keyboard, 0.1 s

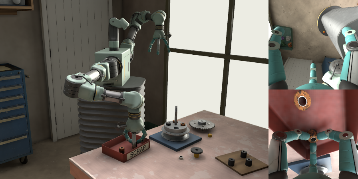R 2 610 1224, 1 99 10, 8 -10 99, 20, tips 0 -18 131, 16 9 131, -15 8 131. L 176 238 1946, 0 100 0, -17 0 -99, 142, tips 0 82 147, 71 -41 147, -71 -41 147. Base. Camera 636, 0 26 97, 100 0 0

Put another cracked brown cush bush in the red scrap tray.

R> x14 thumb 0 -7 4 index 8 5 6 middle -9 5 5
